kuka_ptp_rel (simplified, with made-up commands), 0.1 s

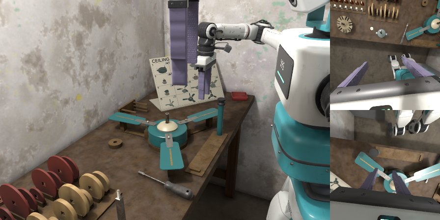R joints 98 75 -89 120 -84 96 61, 375 -336 214, 1 0 -100, 26 97 1, 54. L joints -18 140 53 91 -40 106 -139, 363 252 493, 0 0 -100, 0 -100 0, 128. Torso joints 376. Base. Camera 289 736 626, 21 -89 -41, -97 -22 -3

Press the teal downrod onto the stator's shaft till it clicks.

R: PTP_REL {A1 0.19, A2 4.08, A3 0.88, A4 3.22, A5 0.72, A6 0.83, A7 -0.75}
